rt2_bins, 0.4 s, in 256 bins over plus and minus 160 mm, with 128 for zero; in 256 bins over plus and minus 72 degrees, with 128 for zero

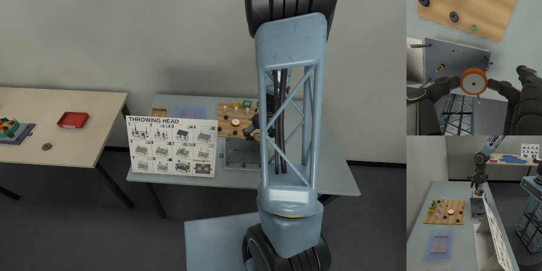R 540 -143 978, 1 -3 -100, -3 -100 3, 52, tips 0 -40 165, 30 99 175, 0 36 164, -30 102 174. Base. Camera 14 195 1713, 61 -8 -79, -12 -99 0

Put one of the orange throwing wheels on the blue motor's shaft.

0 119 134 105 128 129 124 193 128 128 128 128 128 128 128 128 128 128 128 128 128 128 128
